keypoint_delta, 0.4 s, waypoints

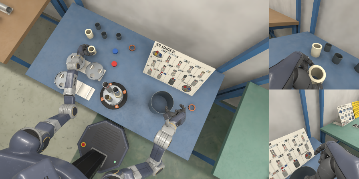R 226 924 70, -9 77 64, 99 0 13, 45, tips 15 6 125, 15 87 126, 6 43 74, -10 40 66, -21 39 59. L -328 1206 535, 61 69 38, 54 0 -84, 32, tips 15 -13 124, 15 -77 126, 6 -44 68, -9 -40 60, -21 -40 54. Base. Camera 1260, 1 98 18, 100 -1 0

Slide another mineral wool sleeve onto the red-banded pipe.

R500500500496500500505500501t500500500i500500500m500500499r500500500l499500500 L510444480497500493520500472t501485498i502515498m500500497r500499497l500500498 B500500500
